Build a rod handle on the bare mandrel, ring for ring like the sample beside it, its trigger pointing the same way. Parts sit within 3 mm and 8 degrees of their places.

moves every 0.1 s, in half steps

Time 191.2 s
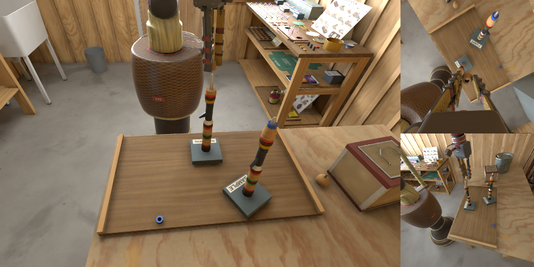C543 R508556376506600496465499406029e473453471

R518474542
R509486525
R504492514
hold
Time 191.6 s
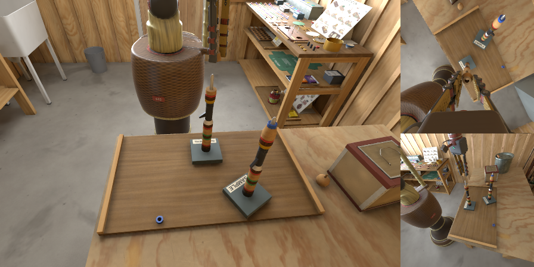C543 R511554380506600497465500406029e473451476

hold
hold
R499496504
R499500504
R495520505
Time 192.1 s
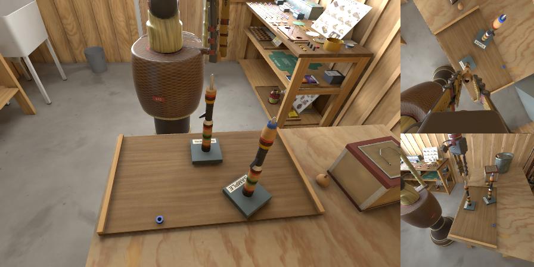C543 R511555381507600497465500406029e473451476

R493540505
R494544503
R496536503
R497526504
